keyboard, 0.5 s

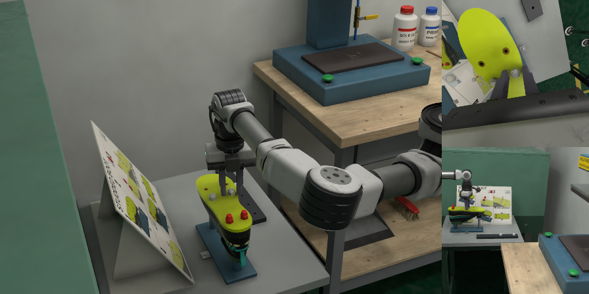R -1 756 1070, -1 100 0, 99 1 12, 26. Base. Camera 1717, -2 51 86, 100 3 0

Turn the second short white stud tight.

> q64
